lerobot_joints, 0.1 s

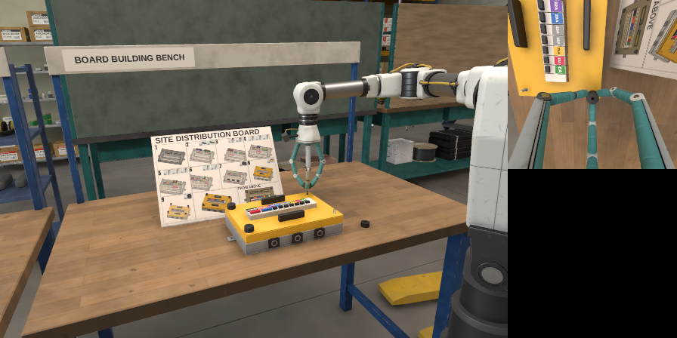R joints 90 47 -93 92 -91 87 -78, 543 -190 98, 0 0 -100, 56 -83 0, 19, tips 0 -15 198, 14 8 199, -14 8 199. Torso joints 381. Base. Camera -21 723 497, 63 -72 -30, -76 -65 -3
{"j1.pos": 90.4, "j2.pos": 46.7, "j3.pos": -92.8, "j4.pos": 91.9, "j5.pos": -91.2, "j6.pos": 86.8, "j7.pos": -78.5, "grip.pos": 11, "thumb_x.pos": 0.0, "thumb_y.pos": -15.5, "thumb_z.pos": 198.3, "index_x.pos": 13.9, "index_y.pos": 8.0, "index_z.pos": 198.7, "middle_x.pos": -14.2, "middle_y.pos": 8.0, "middle_z.pos": 199.0, "t1.pos": 381.2, "forward.pos": 0.0, "left.pos": 0.0, "turn_left.pos": 0.0}

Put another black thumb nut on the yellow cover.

{"j1.pos": 90.2, "j2.pos": 46.7, "j3.pos": -92.9, "j4.pos": 91.9, "j5.pos": -91.4, "j6.pos": 86.5, "j7.pos": -78.4, "grip.pos": 3, "thumb_x.pos": 0.0, "thumb_y.pos": -2.3, "thumb_z.pos": 194.1, "index_x.pos": -5.7, "index_y.pos": -1.4, "index_z.pos": 191.5, "middle_x.pos": 6.4, "middle_y.pos": -3.8, "middle_z.pos": 190.6, "t1.pos": 381.2, "forward.pos": 0.0, "left.pos": 0.1, "turn_left.pos": 0.0}
